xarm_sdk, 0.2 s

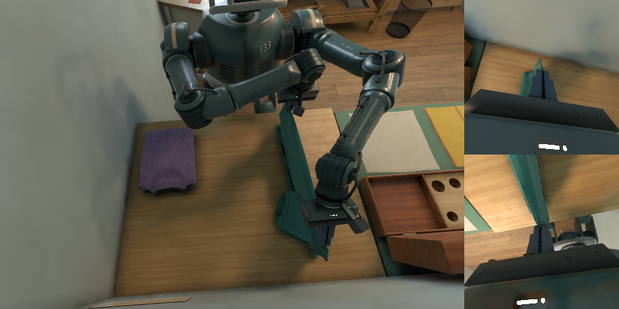R 267 128 960, -17 0 -98, -1 -100 0, 3. L 687 125 961, 59 0 -81, -2 -100 -1, 3. Base. Camera 711 -88 1566, -43 1 -90, 11 99 -4
right.set_servo_cartesian([267.4, 128.5, 959.7, 179.8, 10.0, -0.8])
right.set_gripper_position(24)
left.set_servo_cartesian([686.9, 125.2, 961.0, -179.4, -36.3, -1.3])
left.set_gripper_position(24)
base.move(0.0, 0.0, 0.0)

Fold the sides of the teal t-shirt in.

right.set_servo_cartesian([267.6, 140.5, 971.0, 179.9, 9.9, -0.8])
right.set_gripper_position(0)
left.set_servo_cartesian([686.8, 137.2, 972.9, -179.3, -36.3, -1.3])
left.set_gripper_position(0)
base.move(-0.2, 0.0, 0.0)
